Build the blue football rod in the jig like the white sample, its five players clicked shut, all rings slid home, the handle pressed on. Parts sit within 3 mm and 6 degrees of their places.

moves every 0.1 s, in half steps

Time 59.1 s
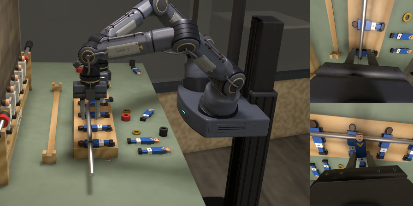C522 R452671665500600500471500596029e503582720 L452664610500600500599500516035e528586608

R478518437498534501500
R486518466498520501500
R494514487498510501500
hold
R501500502
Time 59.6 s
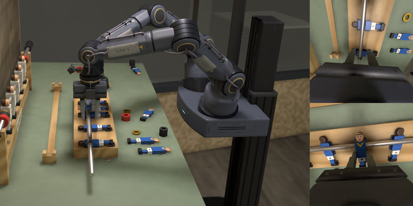C522 R450675658500600500485500599029e502591712 L452664610500600500599500516035e528586608

hold
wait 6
R501504504501498502500
R502508506
R503510505
R502510503
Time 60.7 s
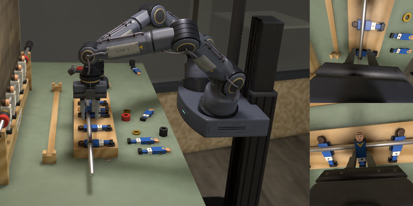C522 R450677658499600500484500599029e502591712 L452664610500600500599500516035e528586608

R502510503
R501508502
R501504502
hold
R502500503
hold
R502502503
R502508503502500499500
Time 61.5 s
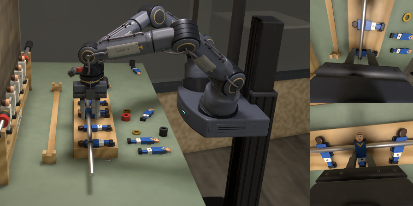C522 R449678658499600500484500599029e501592712 L452664610500600500599500516035e528586608

R505514504502500496500
R506522505
R507530507503500493500
R507536507504500492500
R509544509
